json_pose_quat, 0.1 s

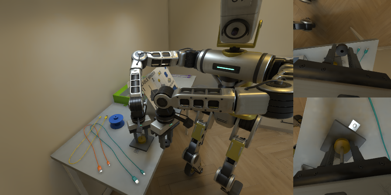R 482 -216 30, 0 0 -100, 91 -41 0, 42. L 490 -40 133, 0 0 -100, 100 1 0, 32. Base. Camera 794 231 575, -56 -67 -49, -73 68 -10
{"right": {"position": [0.482, -0.216, 0.030], "rotation": [0.000, 0.839, 0.544, 0.001], "gripper": 0.042}, "left": {"position": [0.490, -0.040, 0.133], "rotation": [0.002, 0.704, 0.710, 0.000], "gripper": 0.032}, "base": [0.000, 0.000, 0.000]}

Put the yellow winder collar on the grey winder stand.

{"right": {"position": [0.482, -0.216, 0.029], "gripper": 0.058}, "left": {"gripper": 0.022}}
